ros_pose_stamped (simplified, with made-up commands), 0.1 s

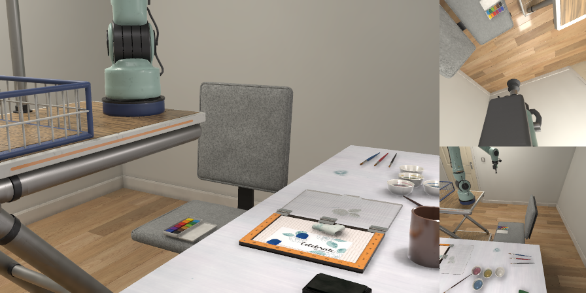R 562 170 1224, 1 9 -100, -98 21 1, 40. Camera -768 -982 1193, 83 51 -23, 53 -85 0
pose: {position: {x: 0.5619, y: 0.1702, z: 1.2244}, orientation: {x: -0.626, y: 0.778, z: 0.035, w: 0.032}}
gripper: {position: 0.0400}

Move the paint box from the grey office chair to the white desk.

pose: {position: {x: 0.5615, y: 0.1702, z: 1.2246}, orientation: {x: -0.626, y: 0.778, z: 0.035, w: 0.032}}
